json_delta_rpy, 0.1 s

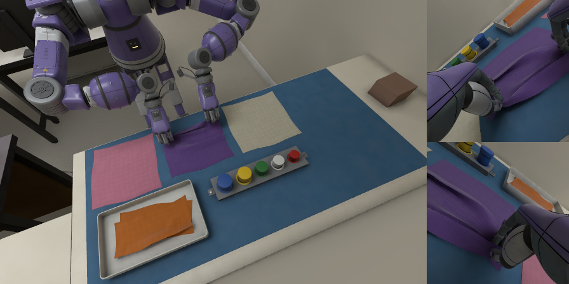R 454 12 15, 1 0 -100, 99 -10 1, 8, tips 16 40 122, 21 59 124, 4 66 125, -12 59 121. L 443 189 40, 1 0 -100, -99 11 -1, 0, tips 14 -53 121, 21 -64 125, 4 -65 124, -12 -62 122. Base. Camera 962 71 674, -53 12 -84, 36 93 -9

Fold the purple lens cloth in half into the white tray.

{"right": {"position": {"x": -0.5, "y": -0.2, "z": 0.4}, "grip": 0.02, "thumb": {"thumb_x": 0.1, "thumb_y": 1.8, "thumb_z": 0.0}}}
